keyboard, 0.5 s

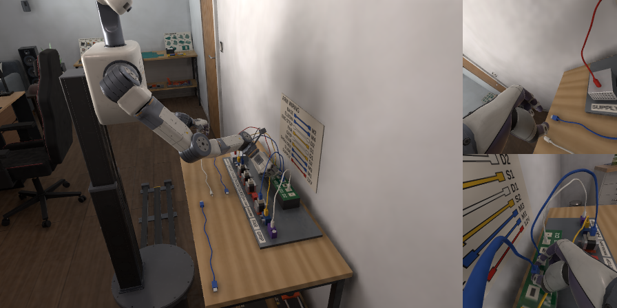R 191 760 1201, 67 71 20, 20 8 -98, 4, tips 15 33 125, 20 58 125, 6 46 62, -10 43 55, -22 42 50. L -170 698 1494, 12 94 32, -54 34 -77, 13, tips 15 -27 124, 16 -67 125, 6 -43 74, -10 -41 66, -21 -39 60. Base. Camera 850, -2 48 88, 100 4 0

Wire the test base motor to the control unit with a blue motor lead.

R> a1 f12 x4 thumb 2 9 -5 index 2 -4 -3
